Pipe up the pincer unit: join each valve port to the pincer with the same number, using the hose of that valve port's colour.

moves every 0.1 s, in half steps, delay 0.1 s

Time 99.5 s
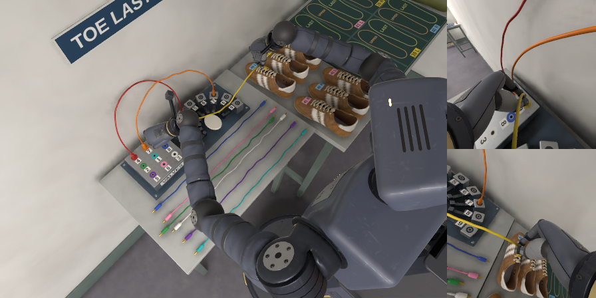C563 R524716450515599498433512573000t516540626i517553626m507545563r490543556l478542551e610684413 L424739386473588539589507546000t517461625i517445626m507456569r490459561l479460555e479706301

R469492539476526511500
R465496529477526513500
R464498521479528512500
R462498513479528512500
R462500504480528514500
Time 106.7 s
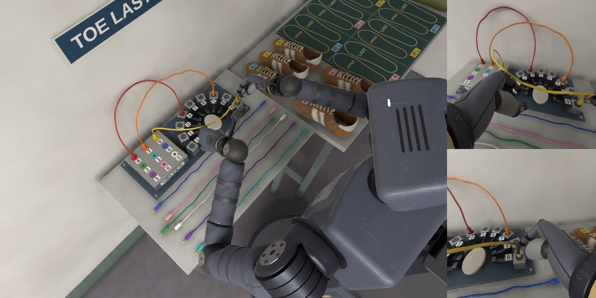C563 R504736428437576485462487592000t516540626i517553626m507545563r490543556l478542551e621711390 L482728382514579559597500477004t515467624i516439626m507456574r490459566l479461560e485721274

R499512498505502487500e488496508
R497516499510504473500
R495522498512504468500
R495526498511504471500
R497524499506502480500
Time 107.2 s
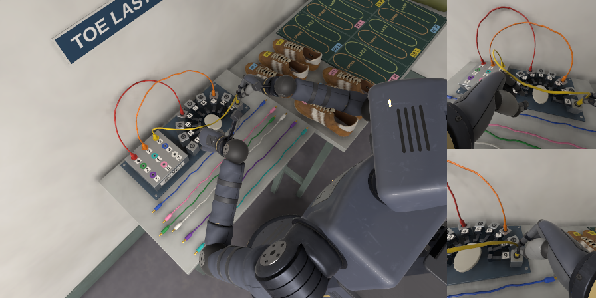C563 R504737428450586492462486592000t516540626i517553626m507545563r490543556l478542551e617710392 L482728382514579560597500477004t515467624i516439626m507456574r490459566l479461560e485721274

Rt502526490i504476489
Rt501520493i503481493m500500501r500500501
Rt500514496i502487496m500500502r500499502l501499501
Rt500512496i502488496m500499504r500499503l501499503
Rm500499504r500499503
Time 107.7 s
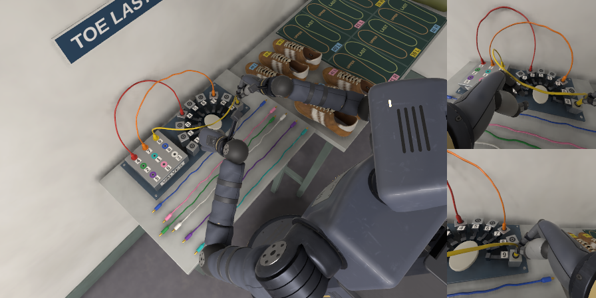C563 R504737428454589495462486591000t515540626i517554626m506545564r490542557l479541552e614710393 L482728382514579560597500477004t515467624i516439626m507456574r490459566l479461560e485721274

Rm500499503r500499503l500499503
Rm500500502
R502528495
R501534493m500500501r500500501
R501540493
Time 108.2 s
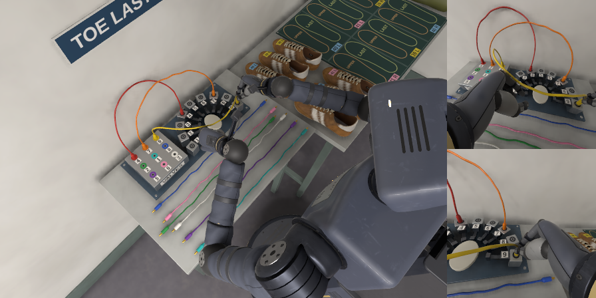C563 R504738428454589495462486591000t515540626i516553626m506544568r490541561l478540555e614711393 L482728382514579560597500477004t515467624i516439626m507456574r490459566l479461560e485721274

R503546496m500500501
R504550498
R504554500
hold
R504542498
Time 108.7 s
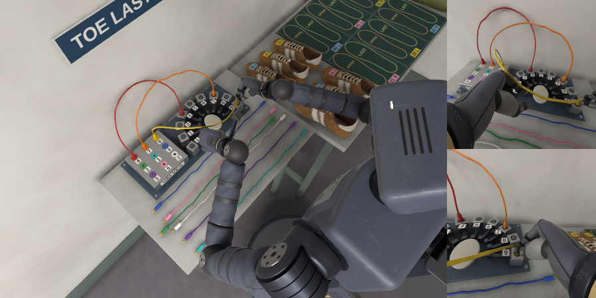C563 R504740427453588495462484591000t516540626i517552626m506544569r490541561l478540555e614712391 L482727381514579560597500477004t515467624i516439626m507456574r490459566l479461560e485721274

R503524501
R501508502
R501508502
hold
R502510499
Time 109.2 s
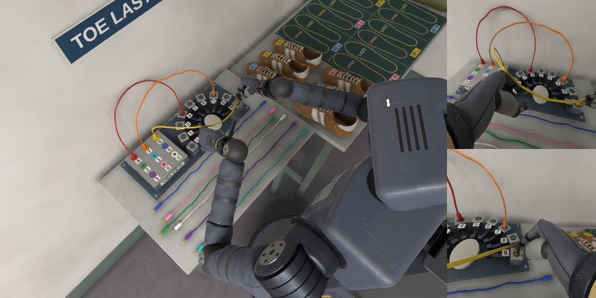C563 R504739427454589494462487591000t516540626i517552626m506544569r490541561l478540555e614711392 L481728382514579559597500477004t515467624i516439626m507456574r490459566l479461560e485721274

Rt500513496i502489496
Rt500514496i502488496m500500499
Rt500516495i502487495r500500499 L497496508
Rt500517495i502486495m500500498l501500499 L488476526
Rt501517494i503484494r500500498 L478458543
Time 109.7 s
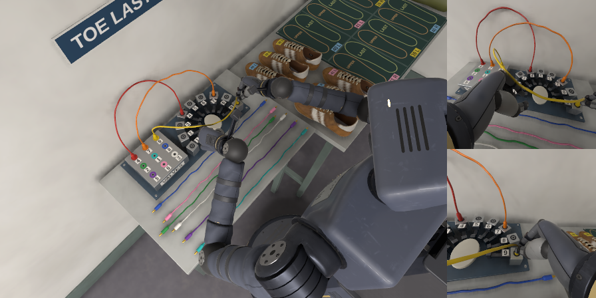C563 R504739427455589494462487591000t516541626i516553626m506544569r490541561l478540555e614711392 L481727383514579559597500477004t515467624i516439626m507456574r490459566l479461560e485721274

Rt501518494i503482493m500500498l500501499 L474456552
Rt501519493i503481492l500501499 L473462555
Rt499520492i501480491r500501499l500501499 L472468557
Rt498522492i499479491m500500499r500501498l500500499 L468474559e488468554
Rt499522491i500478490m500501498l500500499 L464482561e487466552
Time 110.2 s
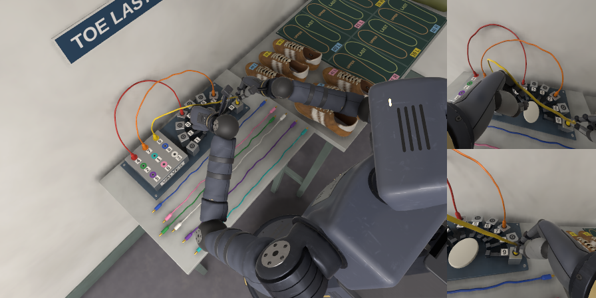C563 R504739428455589494462487592000t518542626i520553626m506544566r490542559l478541554e614711392 L474716397514579559597499477004t515467624i516439626m507456574r490459566l479461560e482715289

Rt499518493i501481492 L464490565e492466550
Rt500512496i502487496m500501500 L467498566
Rt500511496i502489496m500499502r500499502l501500501 L467504566
Rm500499503l501499502 L468510564
Rm500499503r500499503 L467516562
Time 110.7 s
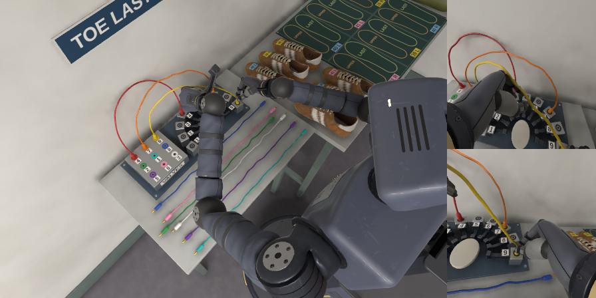C563 R504739427455589494462487592000t516541626i517553626m506544566r490542559l479541553e614711392 L465715414514579559597499477004t515467624i516439626m507456574r490459566l479461560e481706303

L467524562
Rl500500501 L472526553e498462538
Rm500500501 L485516529
L499506498
L522506463e486524465
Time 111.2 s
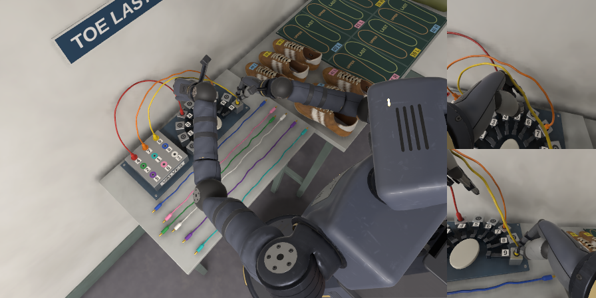C563 R504739427455589494462487592000t516541625i517553626m506544569r490541561l479540555e614711392 L459719426514579559597499477004t515467624i516439626m507456574r490459566l479461560e481697313

L536508435e482540442
L539508422e487546433
L538506420e491544434
L535508420
L533508419
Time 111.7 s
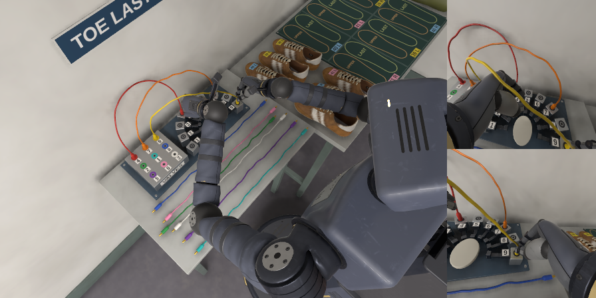C563 R504739427455589494462487592000t516541625i517553626m506544569r490541561l479540555e614711392 L468720408514579560597500478004t515467624i516439626m507456574r490459566l479461560e478707299

L529508416
L526508415
L525508416
L523508417
L520508416
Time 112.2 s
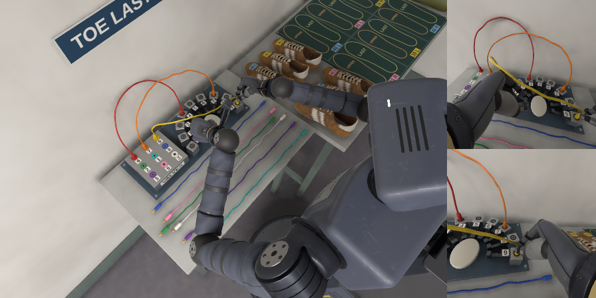C563 R504739427455589494462487592000t516541625i517553626m506544569r490541561l479540555e614711392 L476722385514579560597500477004t515467624i516439626m507456574r490459566l479461560e478716280

L516506426
L509504458
Ri501488496
Rt500513496i501487495
Rt501512496i502488496m500500499
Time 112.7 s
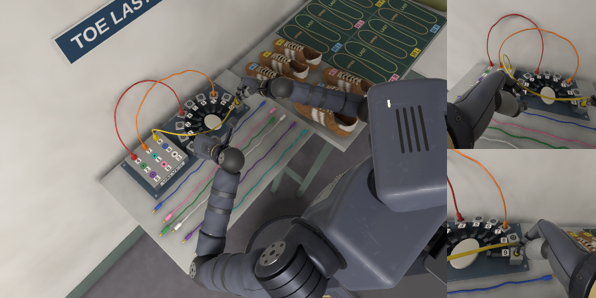C563 R504739427455589494462487591000t515541625i516553626m506544569r490541561l479540555e614711392 L479723373514579560597500478004t515467624i516439626m507456574r490459566l479461560e479719267

Ri502489496
Rm499500500
Ri502488496m500500501
Rt500513496 L499502503
Rt500512496i501489496
Rt500513496i501489496
Rt500514496i502488496m500500499
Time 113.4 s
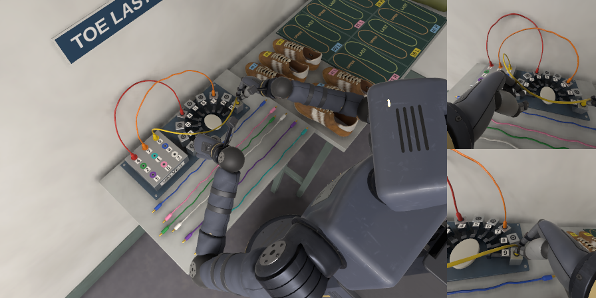C563 R504739427455589494462487592000t515540626i516552626m506544569r490541561l479540555e614711392 L479723373514579560597500477004t515467624i516439626m507456574r490459566l479461560e479719267

Rt501516495i503487495r500500499
Rt501517495i503485495m500500498l500500499
Rt500511496i501489496m500500499
hold
Rt499512496i500488496m500500501r500500501l501500501
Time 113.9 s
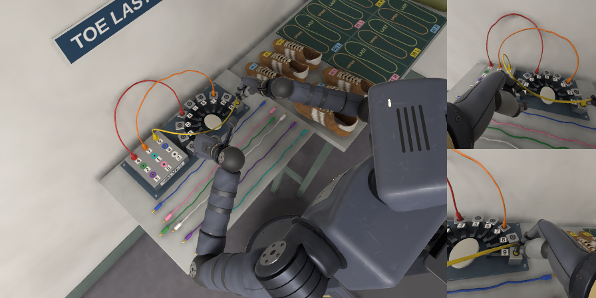C563 R504739427455589494462487592000t517542626i519553626m506544568r490541560l478540555e614711392 L479723373514579559597500477004t515467624i516439626m507456574r490459566l479461560e479719267

Rt500513496i501487496
Rt500512496i501489496
hold
Rt501513496i502487496
Rt501512496i502489496
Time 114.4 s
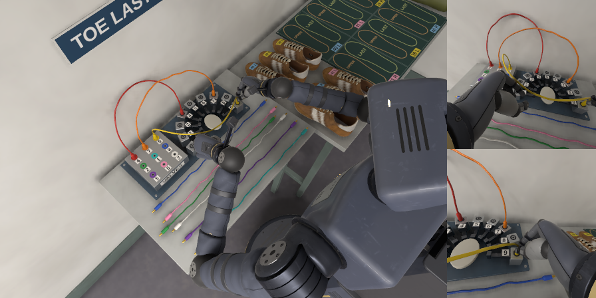C563 R504739427455589494462487591000t515541625i516553626m506544569r490541561l479540555e614711392 L479723373514579560597500477004t515467624i516439626m507456574r490459566l479461560e479719267

L488506497500496500500t500504500i499496500
Ri502489496 L460518486503490501500
Rt501515496i502488496 L439528478505484502500
Rt500516495i502487495r499500499l500500499 L428528478507478501500i500499500
Rt500517494i502485494m500500499 L430524486509474500500e504502480
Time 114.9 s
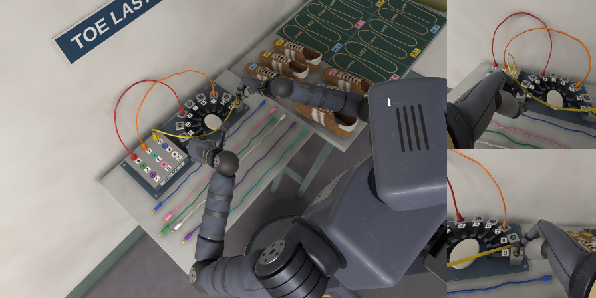C563 R504739427455589494462487592000t516540626i517552626m506544569r490541561l479540556e614711392 L471726370509578562599501484010t515470624i515436626m507456574r490459566l479461560e479719262

Rt500513496i502487496 L431522495510468502500e509506496
Rt501514495i503486495 L434518500510464502500e516510510
Rt501511496i502488496 L438514505512464501500e518510520
Rm500500501 L439512506512464501500e517508527
Rt500513496r500500501l500500501 L436510510510464502500e515506537
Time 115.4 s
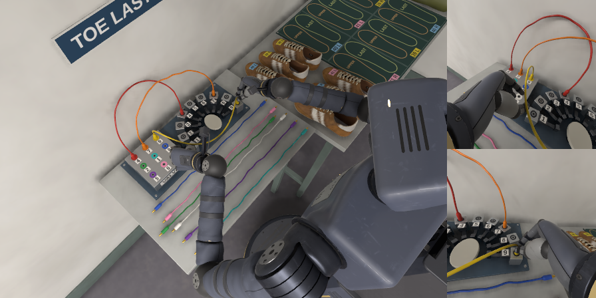C563 R504739427455589494462487592000t516541626i518553626m506544568r490541560l479540555e614711392 L452731369489572569599502514010t515471624i515436626m507456574r490459566l479461560e482721262

Rt500514496i502487496 L432508514510466502500e510502544
Rt501516495i503486495r500501500l501500500 L429506522510470502500e504496551
Rt500512496i501489496 L432506534507476501500e498490556
Rt500513496i501488496 L439504548503484501500e492482563
Rt500515495i501487495m500500499 L451502551503492501500e491480562
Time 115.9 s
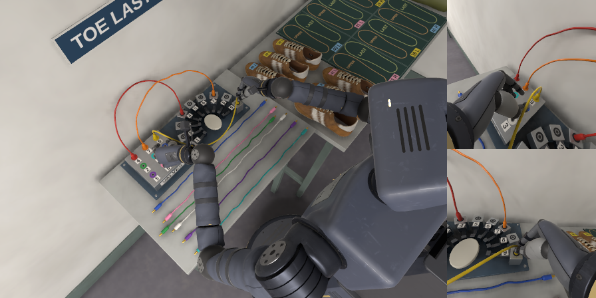C563 R504739427455589494462487592000t516541626i518552626m506544569r490542561l479540555e614711392 L433733374469565569591500541010t515471624i515436626m507456574r490459566l479461560e484720274

Rt501516495i503486495 L467500547e492482550
Rt500512496i501489496 L481500535500498500500e495486537
L488500526
Rt499512496i500488496m500500501 L491500518
Rt500514495i502486495
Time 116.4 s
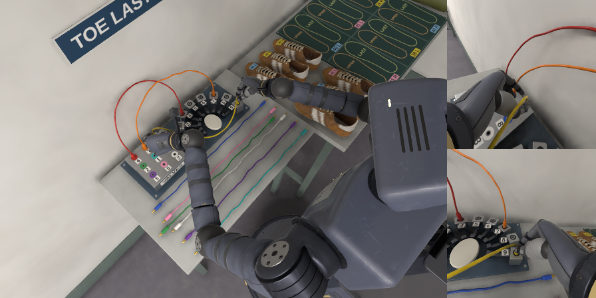C563 R504739427455589494462487592000t516541626i517553626m506544568r490542561l479540555e614711392 L424733384465564568589500545010t515471624i515436626m507456574r490459566l479461560e482716286

Rt500511496i502489496
Rr500499501
Rt500513496i502488496
Rt500514496i502487495
Rt500512496i501489496
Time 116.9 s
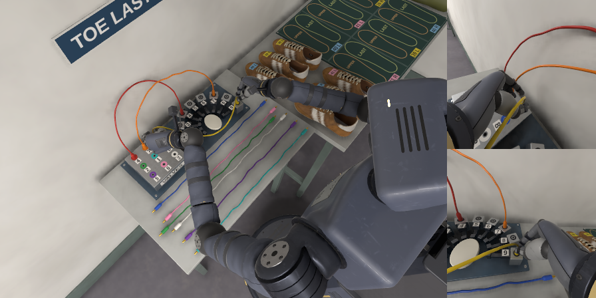C563 R504739427455589494462487592000t515541626i517553626m506544569r490541561l479540555e614711392 L424733385465565568589500545010t515471624i515436626m507456574r490459566l479461560e482715287

hold
Rl500500501
Rt500513496i502488496
Rt501512496i502489496
L499502503t500495500i500506500
Ri502488496 L497504508
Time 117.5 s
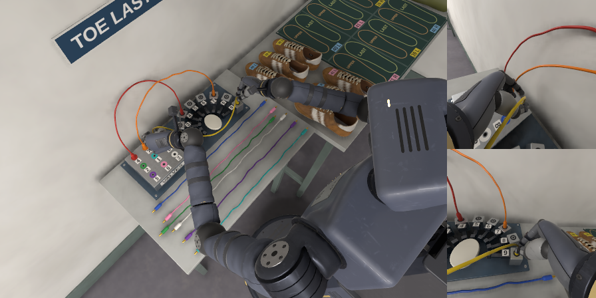C563 R504739427455589494462487591000t515541626i516553626m506544569r490541562l479540556e614711392 L424733385465564568589500545010t515471624i515436626m507456574r490459566l479461560e482715287

Rt500514496i502487496r500500499l500500499 L494504511i501507500
Rt500515495i502486495 L495502509t500496500i501507500
Rt501517495i503485495m500500499r500501498 Li501506500
Rt500512496i502489496r500501499 Lt500496500i501507499
Lt500496500i501507498
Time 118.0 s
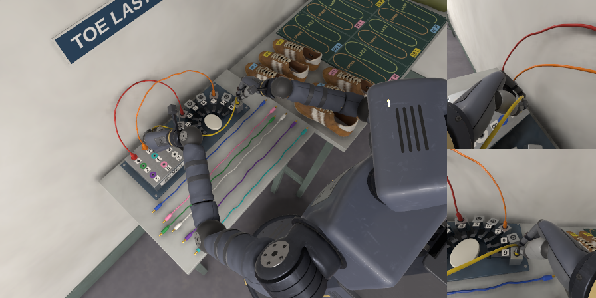C563 R504739427455589494462487592000t516541626i517553626m506544568r490541561l478540555e614711392 L423733387465564568589500545000t515464624i516445626m507456574r490459566l479461560e482715288

Rt499514495i500487495 Lt500496500i501506498
Rt500515495i501487495 Lt500495500
Rt501517495i503486495 Lt500494500
Rt501518494i503485494l501501499 Lt500496499i500503499
Rt501519493i503483493m500500499r500500499 L502502508497500499500t501492497i501509497m500500498r500500499l500500499
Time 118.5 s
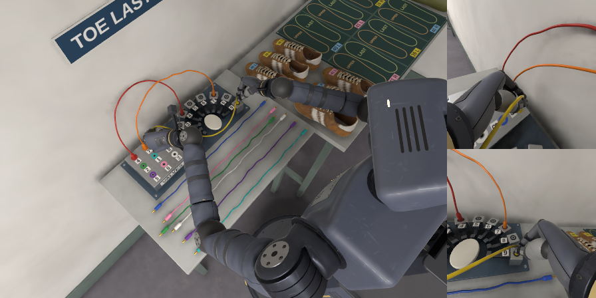C563 R504739427455589494462487592000t516540626i517552626m506544568r490541560l478540555e614711392 L423733387465564568589500545000t515462625i517447626m507456574r490459566l479461560e482715288

Rt499520493i500482492 L501506513495500498500t501488495i502514495m500500497r500500497l501500497
Rt500519493m500501498r500500499l500500499 L500508518491500495500t501486495i502514495m500500497
Rt501514495i503486495 L500508518489500494500m500500497r499500497l501500497
Rt498511496i499489496m500500501l500500501 L500510518486500493500m500500497r499500497
Rt498512496i499487495r500500501 L497514517483500492500m500500497r500500497l500500498
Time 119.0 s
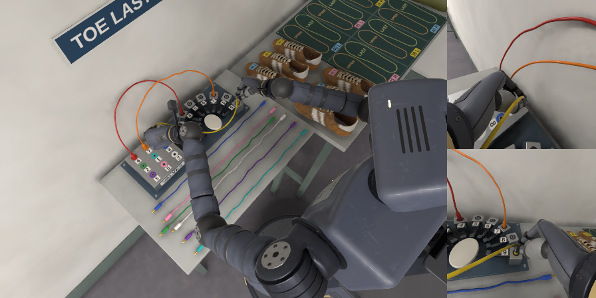C563 R504739428455589494462487592000t518541626i520553626m506545566r490542559l478541553e614711392 L424734390467570563589500545000t515461625i517449625m507456570r490460562l479461556e482712295

Rt499514495i500486495 L494516516482500489500m500500497r500500497l500500498
Rt500515495i502485495 L495516513482500489500m500500497l500499498
Rt500517495i502484494 L498518510482500491500m500500497r500499497l500499498
Rt501518494i503483494m500500499r500500499l501500499 L497516508482500491500m500500497l500499498
Rt500515495i502486495 L496514506485500492500m500500497r500499498l500499498
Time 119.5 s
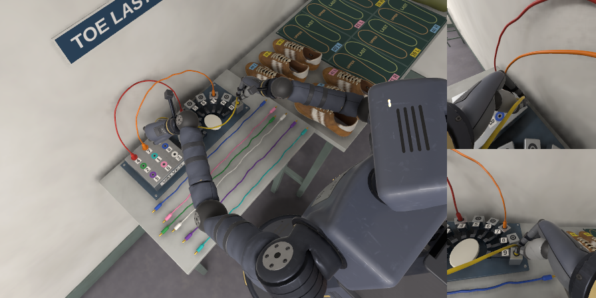C563 R504739427455589494462487592000t516541626i517552626m506544567r490542560l478541555e614711392 L424737393473581553589500545000t515461625i517450625m507456566r490459559l479460553e482707302

Rt501512496i502488496m500500501 L497514504489500494500m500499498r500499498
Rt501513496i502487496r500500501l500500501 Ll500499499
Rt501512496i502489496 Lr499499499
Rm500500501r500500502l500499501 Lr499499499
hold
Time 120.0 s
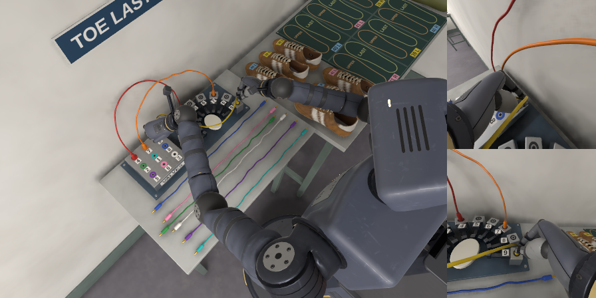C563 R504739427455589494462487591000t515541626i516553626m506544568r490542560l479541555e614711392 L424739393477586546589500545000t515461625i517450625m507455563r490458556l478458551e482704306

Rt501513496i502487495 Lr500499500
Rt500512496i501488496
Rl500500501
Ri502488496
Rt501513496i502488496
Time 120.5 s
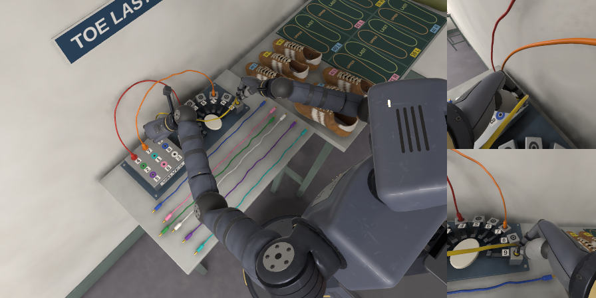C563 R504739427455589494462487591000t515541626i516553626m506544569r490541561l478540555e614711392 L424739393477586546589500545000t515461625i517450625m507455563r490457556l478458551e482704306

Rt501515495i502487495l501500499
Rt501513496i502489496 L497504499
Rt501514496i502487496
Rt501512496i502488496
Rl500500501
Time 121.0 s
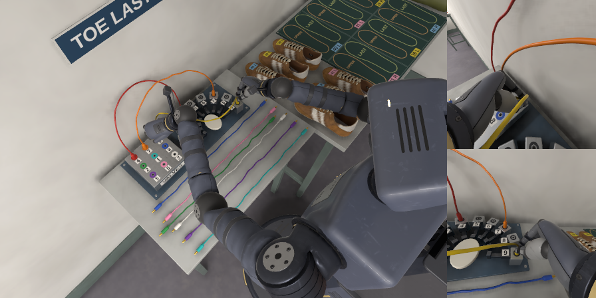C563 R504739427455589494462487591000t515541626i516553626m506544569r490541561l479540555e614711392 L424739393477586546589500545000t515461625i517450625m507455563r490457556l478458551e482704306

Rt501513496
Rt501514496i502487496
Rt501513496i502489496
hold
hold
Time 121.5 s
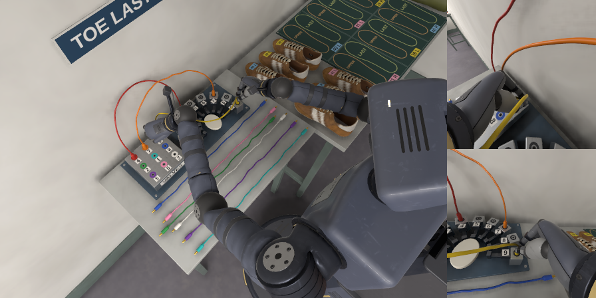C563 R504739427455589494462487591000t515541626i517553626m506544569r490542561l479540556e614711392 L423739393477586546589500545000t515461625i517450625m507455563r490457556l478458551e482704306

hold
R501502502
R503496501t500508497i501492497m500500502r500499501 Lt501491497i501507497m500501502r500501502l500501501
R503494501t500499499i500500499m500500504r500499503l500500502 Lt501499499i500498500m500501507r500503504l501503503
R508492503501500497500t500493499i499506499m500500505r500498503 L500500500t500505500i499491500r500502508l501502507
R525478502507498492500t500492499i499507499r500499503 L501492497t500506500i499490500m500500506r500501505l501501504
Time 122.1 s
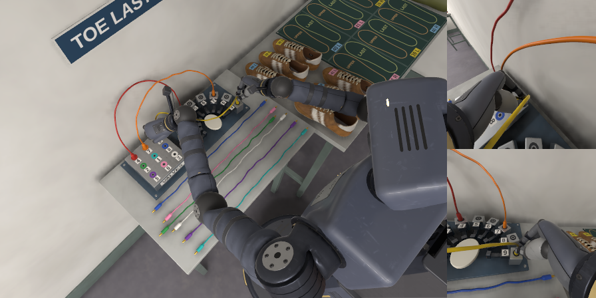C563 R504738427455589494462487592000t515540625i516554626m506544571r490541563l479540556e614711392 L423739393477586546589500545000t515461625i517449625m507456566r490459558l478459552e482704306

R541462503512494483500t500492499i499507499l500500502 L500484496t500506500i499490500m500500506l500500503
R542460500516490477500t500496500i499503500 L501478493t500503500i499496500m500500502r500500502l500500502
R530472499520490471500t500499500i500501500r500501501e505468529 L501478488m500500502
R520480500520490471500 L500482482r500500502l500500502
R516482497520490471500i500499500 L502484475r500500502
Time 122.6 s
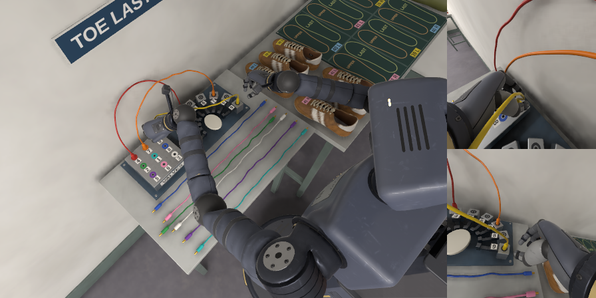C563 R513731428471596503454484587006t515532624i515562625m506544574r490540566l478540559e618705398 L423735392477586546589500545005t515468624i515439625m507456573r490460564l478461558e481705304

R515486495520488471500 L511480453496504502500l501500501e485522454
R515488495520488471500 L524476434493508503500e484530437
R513494494521490470500 L524482438482514504500e484520446
R508498494521490470500 L516488455475520507500
R506506493520490471500 L512490464471522509500
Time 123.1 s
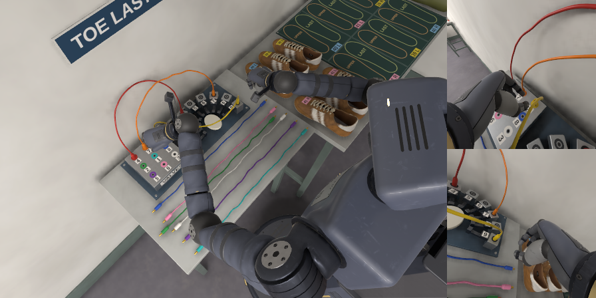C563 R518728428496598520441482579005t515532624i515561625m506544574r490540566l478540559e614700402 L427730379478588542592505540005t515468624i515439625m507456574r490460566l479461560e478710292

R505510496520490471500 L512492464470522507500
R504514494520488471500 L512494464470522507500
R503518492520488471500 L511494462470522507500
R503524492520490473500 L511496462470524507500
R501530493520490473500 L511498462471524509500
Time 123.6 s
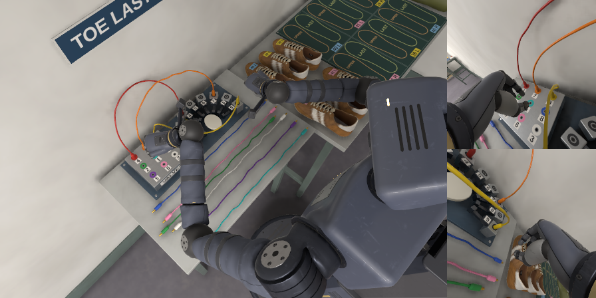C563 R520731427519590539429486569005t515532624i515561625m506544574r490540566l478540559e608700403 L430728368477595521597520516005t515468624i515439625m507456574r490460566l479461560e473710284

R499536494520490471500 L512500464473522508500
R499542494520490471500 L512500464472522506500
R499548494520488471500e475506494 L510502464470522507500
R497554495520488473500e474508492 L510504464471522509500
R498566496518492476500e475516485 L510506464471522509500e478486468
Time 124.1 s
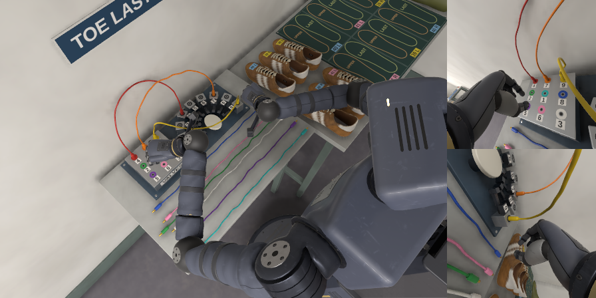C563 R521740426537573557420494559005t515532624i515561625m506544574r490540566l478540559e602702402 L433728357472596500595528489005t515468624i515439625m507456574r490460566l479461560e468708275

R500572496511494482500e480520481 L508508465470522507500
R501546497507496490500 L507510468472522506500
R500516500 L510512469472524506500
R500502500 L512516468470524507500
L510516469471522509500
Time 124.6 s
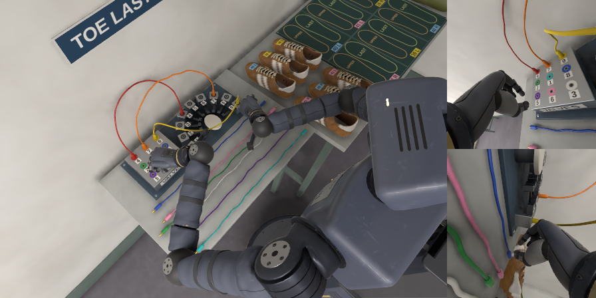C563 R521753426543561566416500555005t515532624i515561625m506544574r490540566l478540559e597705398 L435731347463591482588528461005t515468624i515439625m507456574r490460566l479461560e463705266

L507520472473522508500
L506522475473522508500
L507526477470522507500
L508528479470522507500
L507530481473522508500
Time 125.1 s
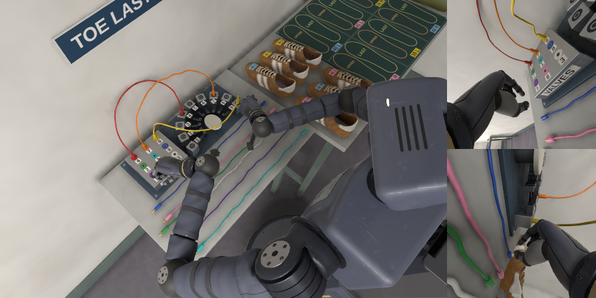C563 R521753426543562566416500555005t515532624i515561625m506544574r490540566l478540559e597705398 L437736339451581468575520437005t515468624i515439625m507456574r490460566l479461560e461703260

L505534482473524508500
L506538484470524507500
L505542487472522506500
L504552489477518507500e500500500
L503558492481514507500
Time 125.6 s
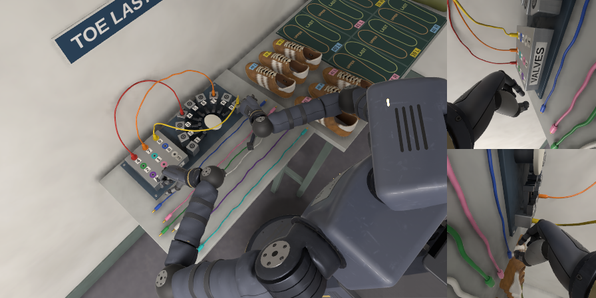C563 R521753426543562566416500555005t515532624i515561625m506544574r490540566l478540559e597705398 L438745334437567460558506419005t515468624i515439625m507456574r490460566l479461560e460702257

L501538497
L502514499
hold
L502498499500502500500
hold
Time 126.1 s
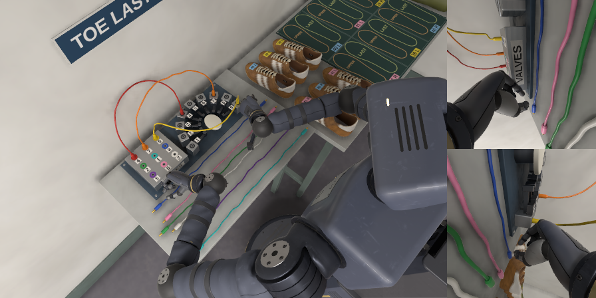C563 R521753426543562566416500555005t515532624i515561625m506544574r490540566l478540559e597705398 L438753333433561459552500415005t515468624i515439625m507456574r490460566l479461560e461703257

hold
hold
R502500499
hold
R502498499
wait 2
